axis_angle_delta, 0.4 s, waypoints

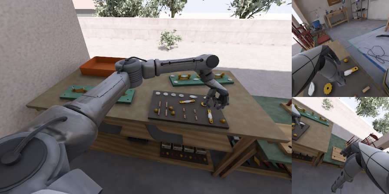R 502 -452 254, 0 0 -100, 100 0 0, 104, tips 9 -10 133, 25 112 135, 7 113 135, -11 113 131. L 668 -49 70, -29 -6 -95, -22 98 0, 13, tips 16 -30 122, 18 -71 123, 7 -47 80, -11 -43 71. Base. Head 29 39. Camera 130 40 484, 68 38 -63, 49 -87 0

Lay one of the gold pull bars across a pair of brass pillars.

right position: 0.0 0.0 0.0
left position: -1.4 -0.1 -4.5; rotation: 0.11 -0.42 0.90 0.7; gripper: 1.3; thumb: 0.0 0.0 0.0; index: 0.0 0.0 0.0; middle: 0.0 0.0 0.0; ring: 0.0 0.0 0.0
base: 0.0 0.0 0.0
head: -0.1 0.0
